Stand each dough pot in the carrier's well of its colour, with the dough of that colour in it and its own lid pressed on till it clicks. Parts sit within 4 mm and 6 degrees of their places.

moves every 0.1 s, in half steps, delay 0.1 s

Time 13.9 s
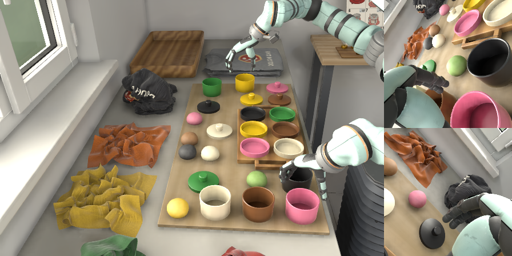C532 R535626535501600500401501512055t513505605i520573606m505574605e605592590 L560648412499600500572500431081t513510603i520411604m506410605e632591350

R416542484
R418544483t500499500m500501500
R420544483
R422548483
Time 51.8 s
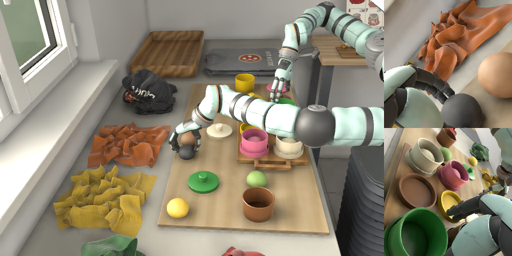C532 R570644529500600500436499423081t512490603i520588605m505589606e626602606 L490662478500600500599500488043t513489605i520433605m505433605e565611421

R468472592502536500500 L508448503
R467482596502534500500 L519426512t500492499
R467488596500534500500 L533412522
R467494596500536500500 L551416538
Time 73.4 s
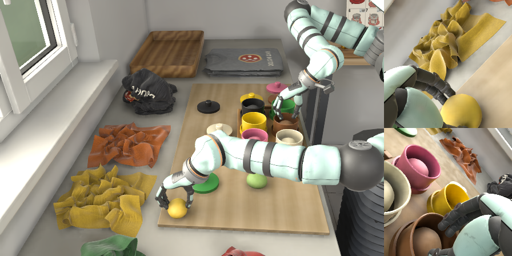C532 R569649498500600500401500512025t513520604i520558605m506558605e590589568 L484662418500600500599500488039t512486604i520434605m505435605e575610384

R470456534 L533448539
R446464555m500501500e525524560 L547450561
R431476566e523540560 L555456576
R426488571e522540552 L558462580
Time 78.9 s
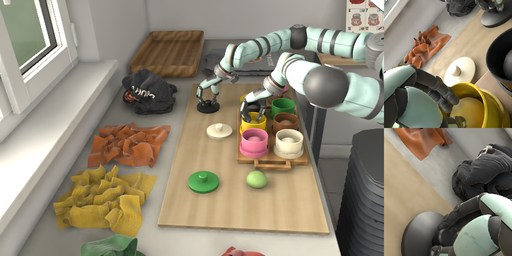C532 R509663551500600500401500512018t512525604i520555605m505556605e597617587 L543652500500600499599500488013t513473604i520447605m505448605e570588425

L508504503t500502501i500499501m500499501
L513502507m500498501
L511500505i500499501m500497502
L506496501t500504500i500497500m500494502
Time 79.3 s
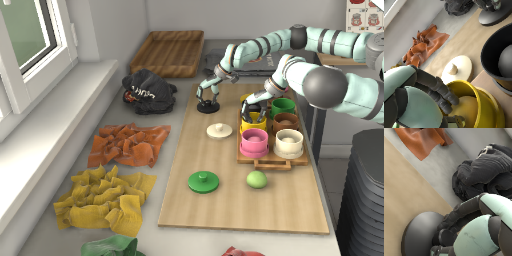C532 R509663551500600500401500512018t512525604i520555605m505556605e597617587 L545653501500600500599500488014t513474605i520447606m505449604e569589425

L502482500t500505500i500495500m501490502
L502470500m501490501
L504476498m500497500
Lm500501499
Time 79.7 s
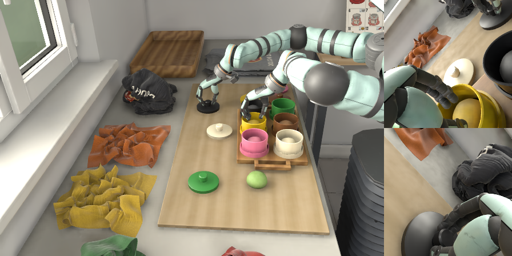C532 R509663551500600500401500512018t512525604i520555605m505556605e597617587 L545650501500600500599500488025t513479605i520442606m506439606e570587426

L502496498
hold
R502492498 L502494498t500502500i500498500m500499500
R506472495 L501474494t500508500i500493500m500493500
R511448493 L500454482t500513500i500487500m500488500
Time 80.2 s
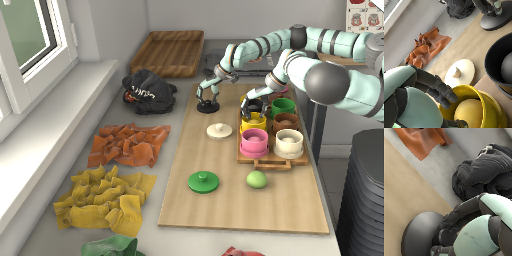C532 R509663551500600500401500512018t512525604i520555605m505556605e597616587 L545649501500600500599500488025t513479605i520441606m506441605e570587425

R530432478 L498452448t500514500i500487500m500487500
R552424462e511456509 L494462416
R567430452e515452510 L490478398
R576442447 L488490393
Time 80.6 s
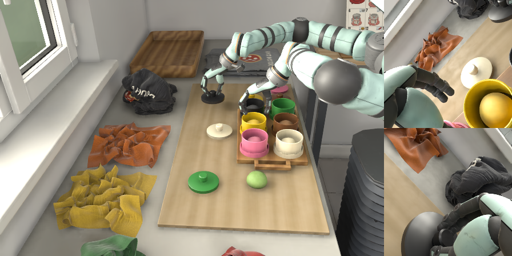C532 R515650547500600500401500512018t512525604i520555605m505556605e600609589 L544640491500600500599500488052t513493605i520428606m506428605e572582414

R584458442 L487500391
R588468440t502508498 L490508392
R588480440 L490514394
R582492444 L490520396
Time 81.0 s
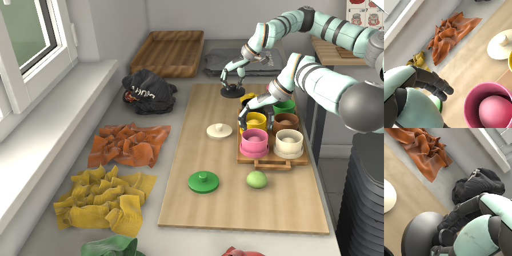C532 R533640535499600500401499512018t512525604i520555605m505556605e604601591 L541640467500600500599500488055t513495605i520427606m506427605e578585391

R562508459 L491530402
R537520476 L490538413
R517516490 L493542440
R506504497 L499538472
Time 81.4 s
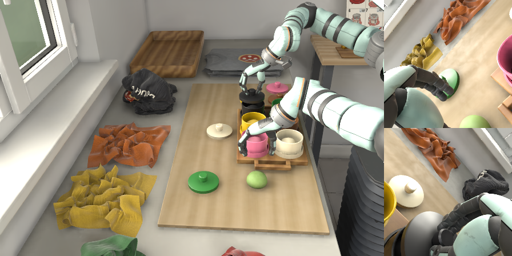C532 R546642526499600500401499512018t513524604i520555605m505556605e604598591 L538647445500600500599500488055t513495605i520427606m506427605e587591373

L501522492
hold
hold
hold
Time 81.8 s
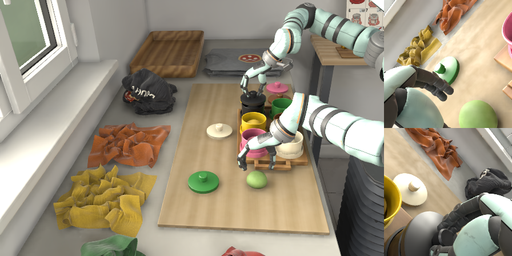C532 R547643525500600500401500512018t513524604i520555605m505556605e603598590 L538653441500600500599500488055t513495605i520427606m506427605e589594370

L502496500
Rt500508498
R502498502 L502496502
hold
hold
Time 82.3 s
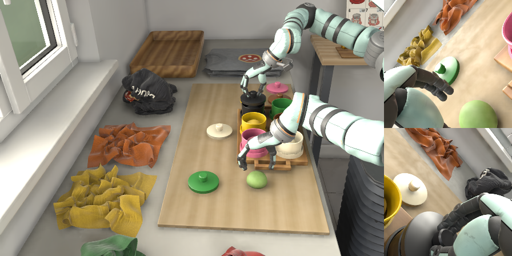C532 R547643526500600500401500512018t512524604i520555605m505556605e603598590 L538653442500600500599500488055t513495605i520427606m506427605e589594370

hold
R502504498 L502514502
R502510498 L502530504
R502512498 L502536504
R502512498 L502532502t500498500i500501500m500503500
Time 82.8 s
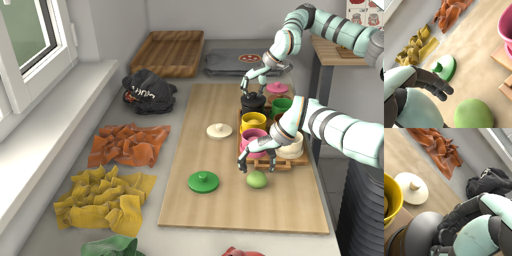C532 R547645525500600500401500512018t512524604i520555605m505556605e603599590 L538657442500600500599500488055t513495605i520427606m506427605e587596371

R504514500 L502520500t500492500i500507500m500508500e493510505
R504516500 L502508500t500489500i500510500m500512500e496500502
R502514500 Lt500489500i500511500m500507500
R502516500t500506499i500498500m500497500 Lt500500499i500499500m500501500
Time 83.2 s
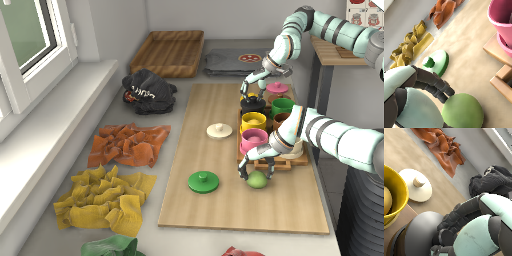C532 R547648525500600500401500512018t512524604i520554605m505555605e603601590 L538662442500600500599500488046t513490605i520432606m506432606e586597371

R502524500t500502500i500499500m500499500 Lt500495499i500499499m500502498
R502528502t500499500i500501500m500501500 Lt501494499
R500528502t501498500i500501500m500501500 Lt501492499i500503499m499505499
Rt501496501i500502500m500502500
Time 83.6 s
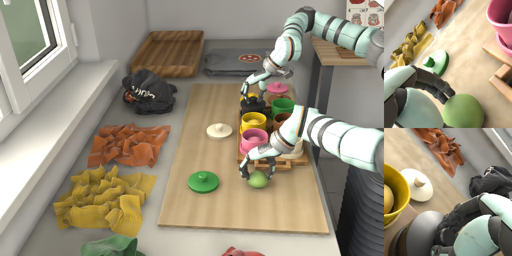C532 R547649525499600500401499512018t512525603i520555605m505557605e602602590 L538662442500600500599500488044t513489604i520433605m506433605e586597372

Rt501496501i500503500m500503500 Lt500494500i500504500
Rt501491502i500508501m500507501 Lm500505499
Rt501487502i500511501m500510501
Rt502485502i500513501m501511501 Lt500493499
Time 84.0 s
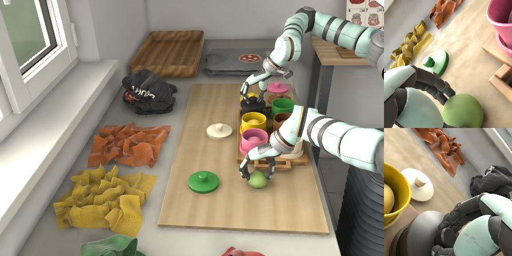C532 R547649525500600500401500512020t511525603i520556604m505558604e602602590 L538662442500600500599500488041t513488604i520434605m505434605e586598372

Rt502482502i500515501m501511501
Rt503480503i501515502m501510502
Rt503479502i501515501
Rt504477502i501514501
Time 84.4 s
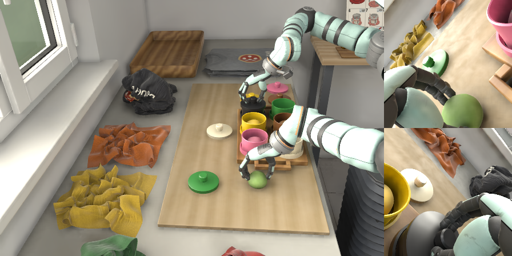C532 R547649525499600500401499512028t511523603i519561604m506566604e602602590 L538662442500600500599500488040t513488604i520434605m505435605e586598372

Rt504477501i501513501m500505502 L498498502
Rt504479501i501508501 L496500504
Rt502493501i500498500m500499501 Lt499493500i500503500m500505500
Rt500501501m500497501
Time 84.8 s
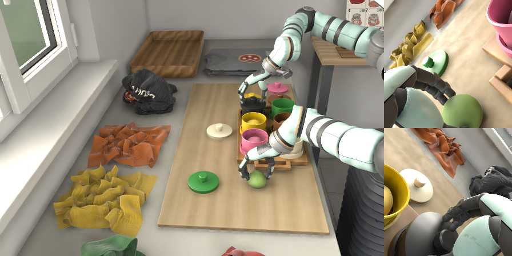C532 R547649525499600500401499512048t513510604i520574605m506568605e602602590 L538662442500600500599500488040t513487604i520435605m505435605e586598372

hold
Rt499505500i500494500
Ri500494500
Rt499500500i500498500m500500501
